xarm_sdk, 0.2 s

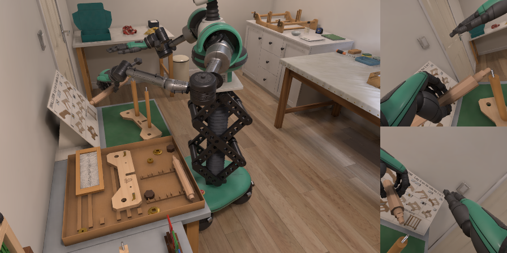R 456 8 297, 47 2 -88, 88 5 47, 29, tips 56 104 74, 27 143 97, 5 153 102, -18 145 98, -39 121 88. L 518 176 240, 10 -41 -91, -70 62 -36, 23, tips 15 -27 124, 21 -65 126, 4 -65 125, -12 -64 122, -27 -62 110. Base. Camera 286 1336 750, -9 -84 -54, -99 11 0
right.set_servo_cartesian([455.7, 7.7, 296.8, 151.9, 0.1, 93.0])
right.set_gripper_position(259)
right.move_thumb(55.6, 103.9, 74.3)
right.move_index(27.1, 143.3, 97.3)
right.move_middle(4.7, 153.0, 102.4)
right.move_ring(-17.9, 144.5, 97.6)
right.move_little(-39.3, 120.9, 87.9)
left.set_servo_cartesian([517.9, 176.5, 240.2, -158.6, -12.7, -136.4])
left.set_gripper_position(203)
left.move_thumb(14.7, -27.0, 124.2)
left.move_index(21.3, -64.9, 125.7)
left.move_middle(4.3, -65.1, 124.8)
left.move_ring(-12.3, -64.0, 121.7)
left.move_little(-27.4, -61.8, 109.6)
base.move(0.0, 0.0, 0.0)

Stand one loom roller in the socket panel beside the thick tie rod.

right.set_servo_cartesian([455.8, 7.6, 296.7, 151.9, 0.0, 93.0])
right.move_thumb(56.0, 104.1, 74.4)
right.move_index(27.1, 143.3, 97.2)
right.move_ring(-17.7, 144.4, 97.5)
right.move_little(-40.3, 122.8, 85.2)
left.set_servo_cartesian([513.7, 157.2, 235.6, -159.7, -22.8, -137.3])
left.set_gripper_position(72)
left.move_thumb(14.6, -51.0, 116.2)
left.move_index(20.7, -51.1, 121.5)
left.move_middle(4.5, -59.0, 122.7)
left.move_ring(-12.3, -57.5, 119.6)
base.move(0.2, -0.1, 0.0)
